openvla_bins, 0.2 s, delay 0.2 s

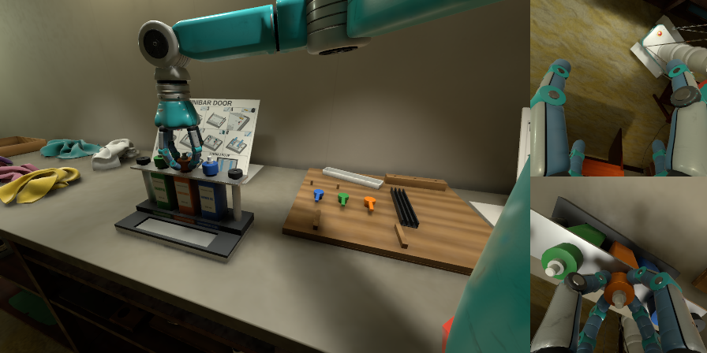R -175 -32 454, 0 92 39, 84 22 -50, 28, tips 0 -21 125, 22 0 124, 0 21 124, -20 0 124. L -403 -57 -153, 0 92 39, 70 -28 66, 126, tips 0 73 123, 73 0 123, 0 -73 123, -73 0 123. Base. Head -46 23. Camera 1106, 0 -92 -39

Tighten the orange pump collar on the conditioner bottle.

128 128 128 128 204 161 22 128 131 126 124 128 125 128 123 125 132 128 126 128 128 128 128 128 128 255 128 128 128 128 128 128 128 128 128 128 128 128 128 128 128 128 128
